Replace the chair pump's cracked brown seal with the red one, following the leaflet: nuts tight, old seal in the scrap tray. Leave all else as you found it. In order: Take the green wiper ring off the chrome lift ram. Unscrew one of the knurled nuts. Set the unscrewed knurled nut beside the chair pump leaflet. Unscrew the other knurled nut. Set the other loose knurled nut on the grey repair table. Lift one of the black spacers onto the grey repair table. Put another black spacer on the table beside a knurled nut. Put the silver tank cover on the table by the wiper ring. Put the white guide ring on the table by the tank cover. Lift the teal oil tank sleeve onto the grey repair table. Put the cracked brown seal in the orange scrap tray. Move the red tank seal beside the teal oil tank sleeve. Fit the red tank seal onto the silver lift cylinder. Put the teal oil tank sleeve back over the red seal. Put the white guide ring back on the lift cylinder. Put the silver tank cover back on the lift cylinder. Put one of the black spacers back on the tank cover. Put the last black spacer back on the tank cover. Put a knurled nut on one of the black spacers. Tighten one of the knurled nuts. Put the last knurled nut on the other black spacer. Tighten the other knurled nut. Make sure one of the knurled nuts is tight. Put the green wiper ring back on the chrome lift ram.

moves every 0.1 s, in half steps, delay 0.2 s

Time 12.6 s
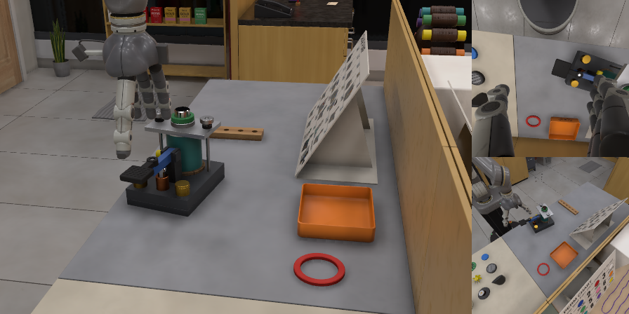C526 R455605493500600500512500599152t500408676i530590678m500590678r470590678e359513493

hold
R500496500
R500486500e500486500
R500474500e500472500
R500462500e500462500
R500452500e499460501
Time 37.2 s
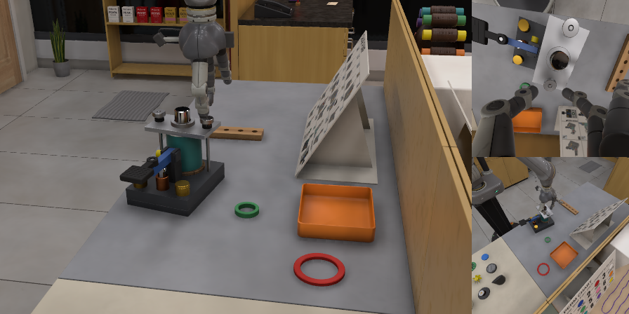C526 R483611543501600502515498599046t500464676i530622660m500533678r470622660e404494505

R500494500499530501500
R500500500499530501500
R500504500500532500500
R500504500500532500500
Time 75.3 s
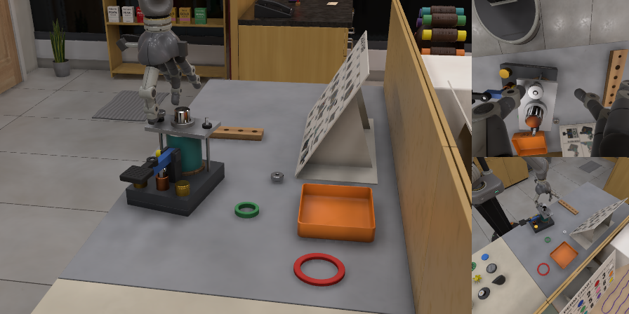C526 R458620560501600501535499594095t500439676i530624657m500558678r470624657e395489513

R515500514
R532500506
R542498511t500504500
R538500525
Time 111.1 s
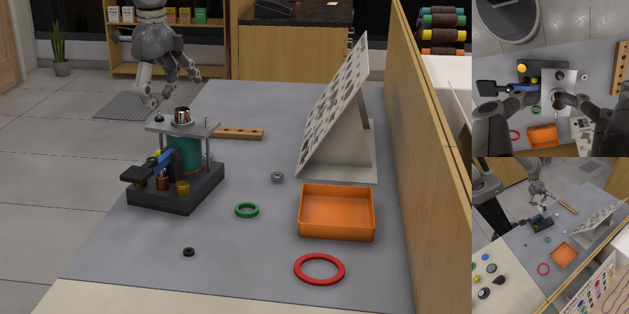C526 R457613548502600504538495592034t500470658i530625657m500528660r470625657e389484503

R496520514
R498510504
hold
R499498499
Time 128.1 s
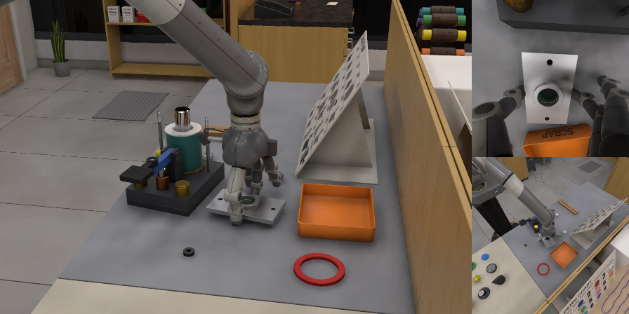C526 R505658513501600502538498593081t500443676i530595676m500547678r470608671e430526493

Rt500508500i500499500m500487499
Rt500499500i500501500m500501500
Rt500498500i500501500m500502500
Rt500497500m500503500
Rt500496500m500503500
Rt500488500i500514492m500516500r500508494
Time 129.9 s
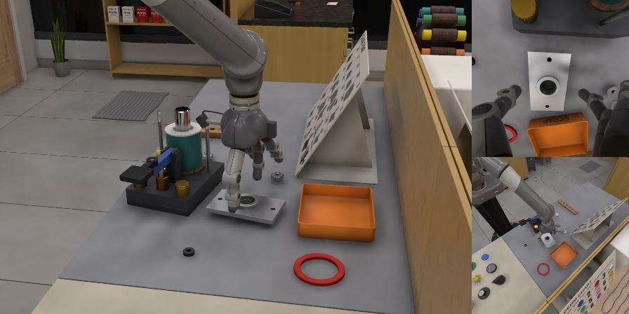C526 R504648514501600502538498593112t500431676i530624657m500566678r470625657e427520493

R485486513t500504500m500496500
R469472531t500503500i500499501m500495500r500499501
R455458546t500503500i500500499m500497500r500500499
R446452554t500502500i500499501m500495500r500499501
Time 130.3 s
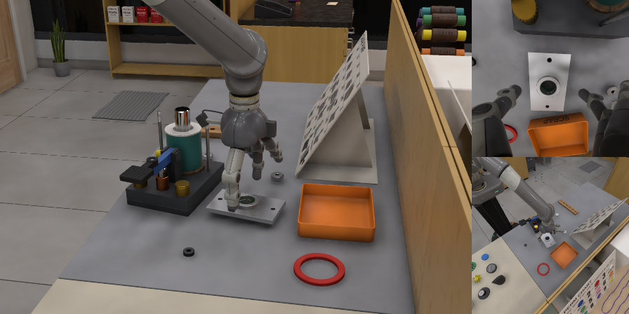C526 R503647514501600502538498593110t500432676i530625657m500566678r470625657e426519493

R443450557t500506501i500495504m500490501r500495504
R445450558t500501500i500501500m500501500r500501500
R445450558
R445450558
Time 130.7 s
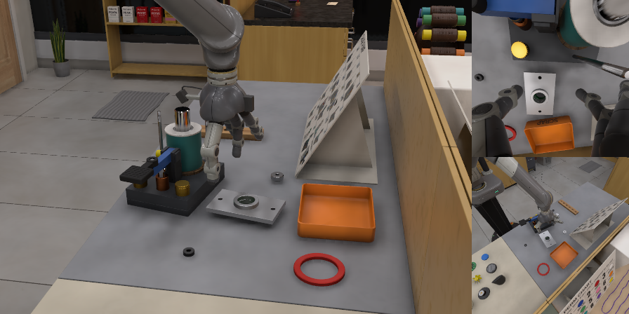C526 R492637526501600502538498593100t500435676i530623658m500559678r470623658e418507498

R445452555
R448454553
R455460546
R461466538
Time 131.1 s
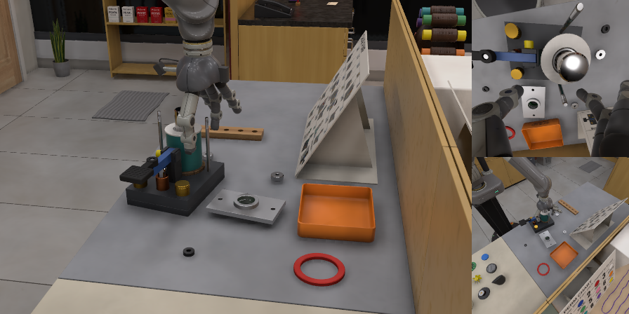C526 R480626539502600502538498593103t500436676i530625657m500562678r470624657e408497503

R470474530
R481482520
R491492511
hold
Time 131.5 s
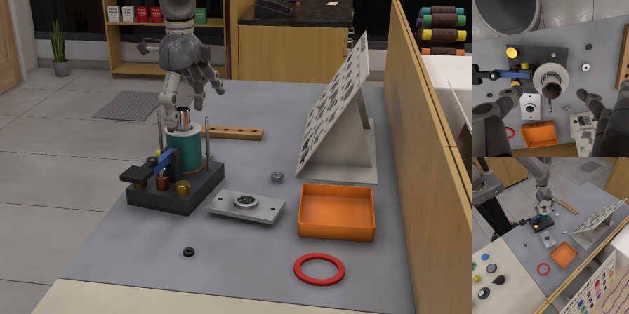C526 R471618547501600502538498593104t500435676i530625657m500562678r470624657e400492506

hold
hold
hold
R500516500
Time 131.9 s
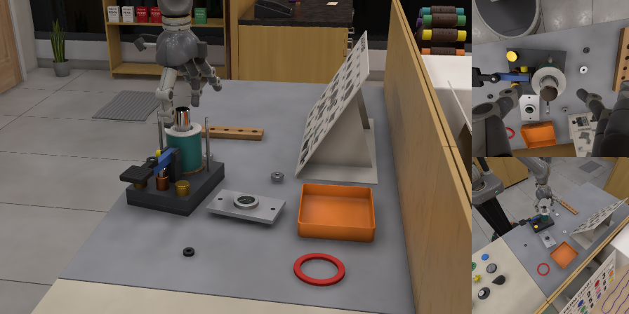C526 R470617549501600501538498593104t500435676i530625657m500562678r470624657e400491506

R500532503
R500538503
R500534500
R499526499
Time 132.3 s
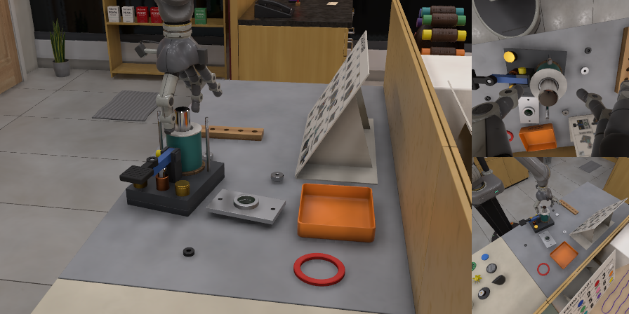C526 R470622549500600501538498593104t500435676i530625657m500562678r470624657e402493507

R499518499
hold
hold
hold
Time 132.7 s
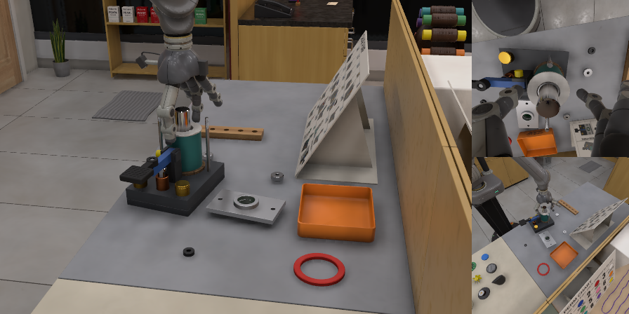C526 R470627549501600501538498593104t500435676i530625657m500562678r470624657e404495508

R500500500t500508500m500491500
Rt500512500m500488500
Rm500488500
Rt500507500m500495500
Rt500493500m500495500
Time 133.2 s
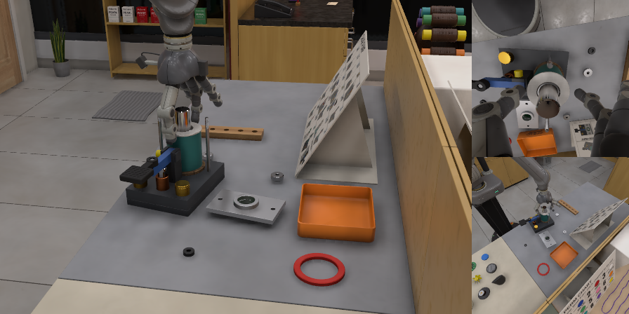C526 R470627549501600502538498593091t500441676i530625657m500555678r470624657e404495508

Rt500496500i500499501m500496500r500499501
Rt500501500i500495504m500490499r500493505
Rt500511500i500493506m500483498r500493506
Ri500493506r500492506
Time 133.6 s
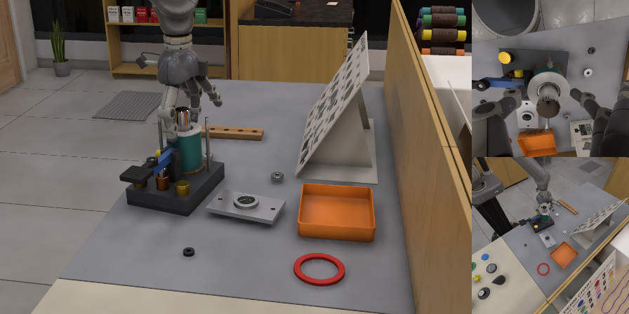C526 R470627549501600502538498593084t500441676i530625657m500548678r470624657e404495508

Rt500511499i500492506m500485498r500492506
R500498500t500511499i500492506r500492506
R500496500i500492506r500492505
R500492500i500492505r500492505
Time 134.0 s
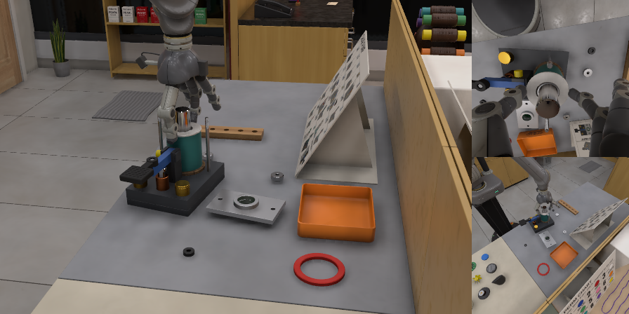C526 R470627549501600502538498593079t500443676i530616664m500545678r470615665e404495508

R499490499i500493504r500492505
R499488499r500492505
R500486500i500494503r500491504
R500484500i500494503r500494503
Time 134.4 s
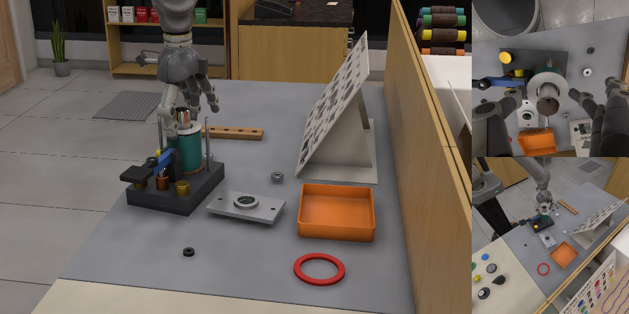C526 R470626549501600502538498593079t500443676i530606671m500545678r470605671e404494507

R500480500i500494503r500495502
R501476499i500495502
R501472499
R500470500i500497501
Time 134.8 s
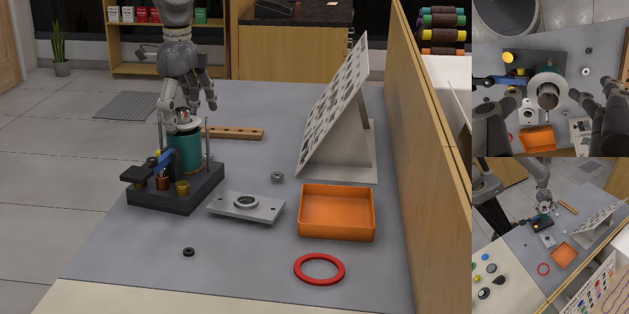C526 R470622549501600502538498593079t500443676i530599674m500545678r470596675e402493507

R500468500
R500468500
R500470500
R500478500
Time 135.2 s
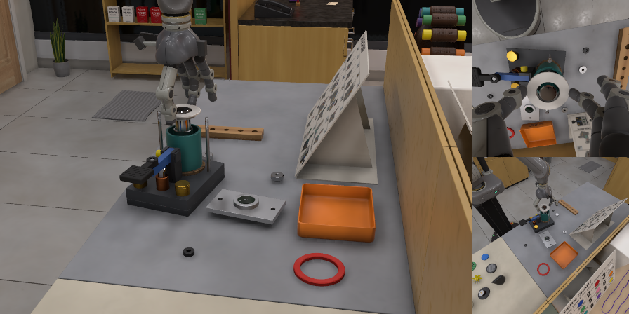C526 R470616549501600502538498593079t500444676i530595676m500546678r470595676e399491506

hold
R500498500
hold
hold
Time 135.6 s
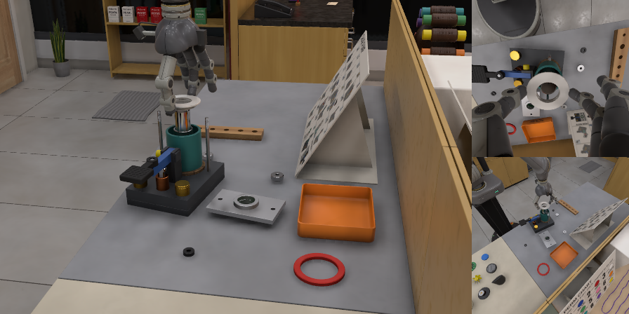C526 R470611549501600502538498593079t500443676i530595676m500545678r470595676e397489505

R511484488
R524472473
R542476454
R560488438
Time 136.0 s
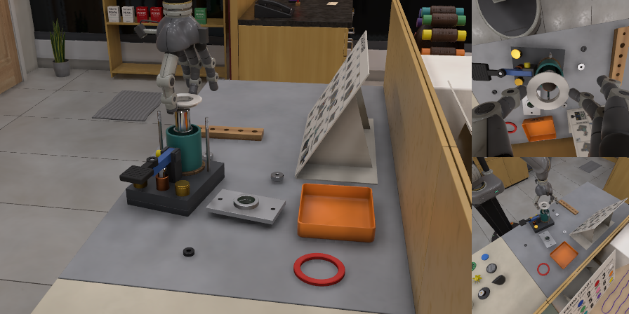C526 R471608547501600501538498593079t500443676i530595676m500545678r470595676e397489505

R569502430
R566516430
R560536435
R555554442
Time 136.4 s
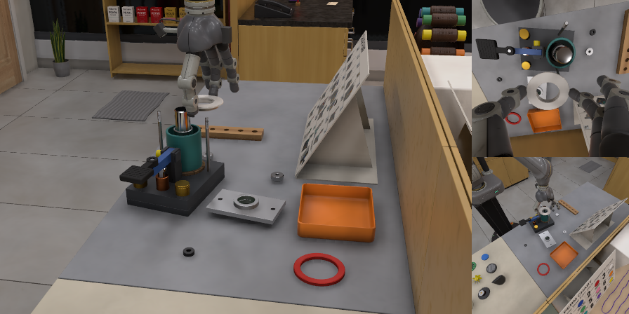C526 R485607534500600502538498593079t500443676i530595676m500545678r470595676e401492500

R548570451
R540578458
R533582465
R530580468
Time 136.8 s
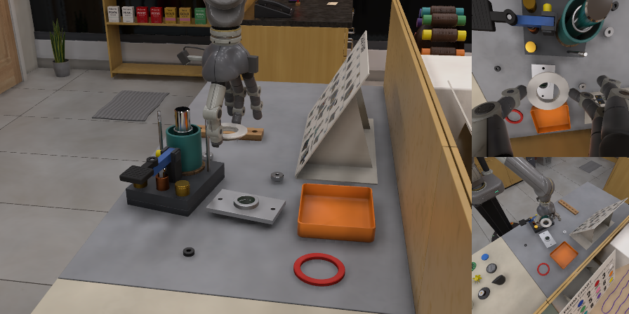C526 R496620521500600502538499593079t500443676i530595676m500545678r470595676e412501496

R526572472
R520562477
R514548485
R507534493
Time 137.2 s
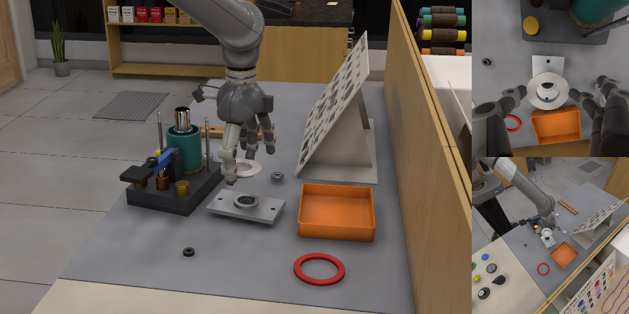C526 R503637515500600502538499593079t500443676i530595676m500545678r470595676e422512494

R504516496
hold
hold
hold
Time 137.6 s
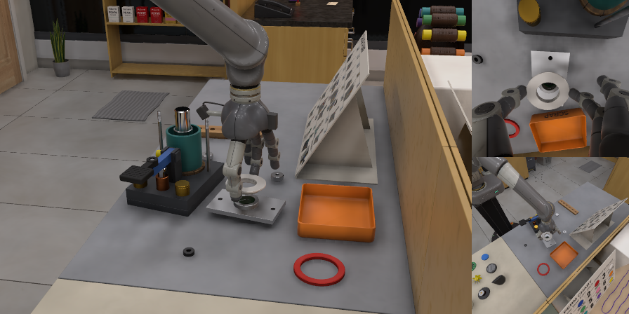C526 R504644513500600502538498593079t500443676i530595676m500545678r470595676e426517493

hold
R500512503
R500526506
R501530504
R501526501
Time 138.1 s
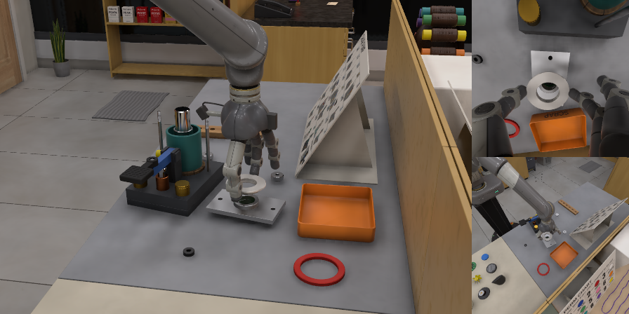C526 R504644513501600502538498593079t500443676i530595676m500545678r470595676e426518493

R500520500
R500512500
R499506501
hold
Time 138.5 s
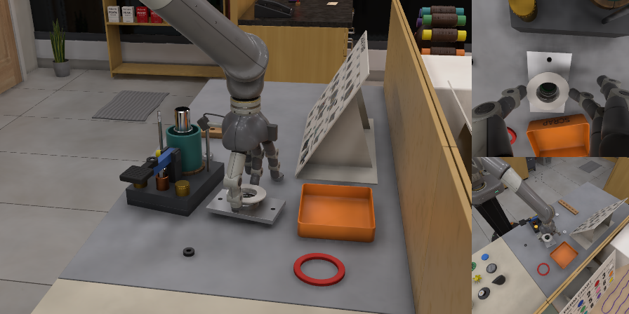C526 R505650514501600501538498593079t500443676i530595676m500545678r470595676e428521493

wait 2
Rt500507500m500488498
Rt500502500m500496500
Rt500499500m500501500
Rt500498500m500502500
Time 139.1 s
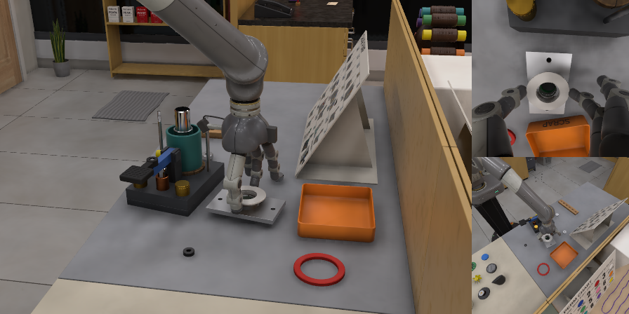C526 R504651514501600502538498593080t500443676i530595676m500546678r470595676e428522493

Rt500497500m500503500
Rt500496501m500504500
hold
Rt500494500i500513493m500510500r500513493
Rt500494500i500517491m500512500r500517491
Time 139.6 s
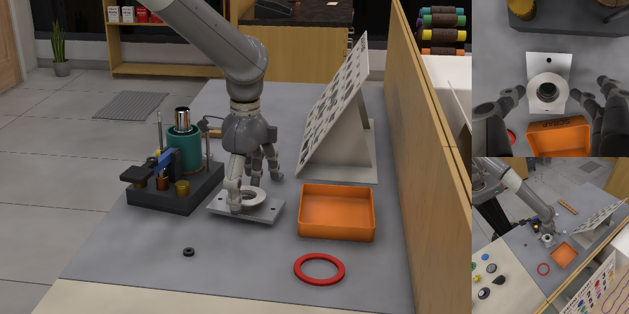C526 R504651514501600502538498593087t500439676i530595676m500550678r470595676e428522493

Ri500517490r500517490
Rt500499500i500515490r500515489
R500492500t500502500i500513490m500502500r500513490
R500482500
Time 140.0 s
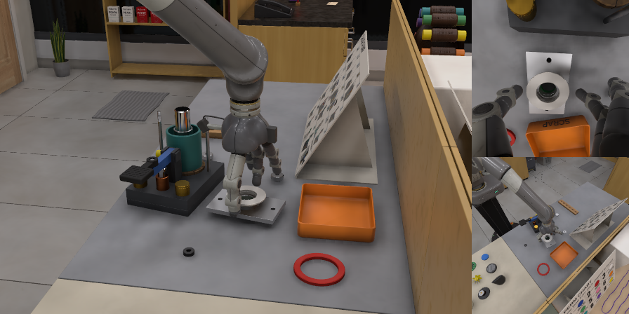C526 R504651514501600502538498593104t500434676i530612666m500561678r470612667e428522493

R499472499t500502499i500505496r500506496
R499470499i500503498
R501482499
R500496500
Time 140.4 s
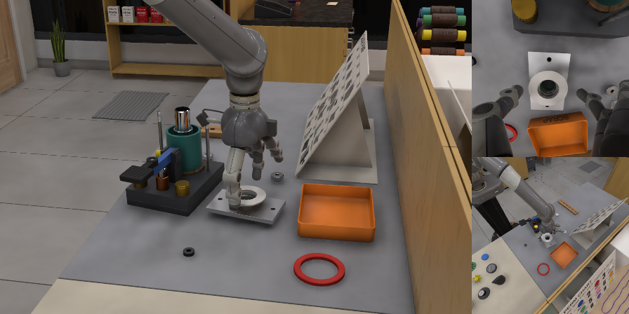C526 R504647514501600502538498593103t500436676i530624657m500562678r470624657e427519493

hold
hold
R495486518500492500500m500499500
R488472538500484500500t500503500i500500499m500494500r500499501
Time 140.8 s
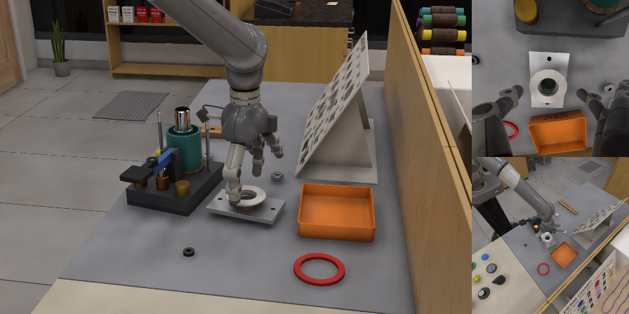C526 R504645514501600502538498593103t500436676i530623658m500562678r470625657e426518493

R481460557500476500500t500502500i500501498m500499500r500500499
R477456567500472500500t500504500i500501499m500495500r500499501
R477452570500470500500t500501500m500502500r500501499
R478452571500470500500i500503497
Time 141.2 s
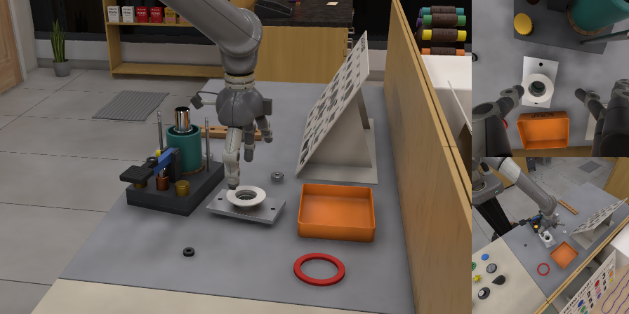C526 R501639523501600502524498597099t500437676i530620661m500559678r470624658e424515496

R475452571499470501500t500499500i500505496
R471452569499468501500m500501500
R458456564501468501500
R445462552501470501500i500504496
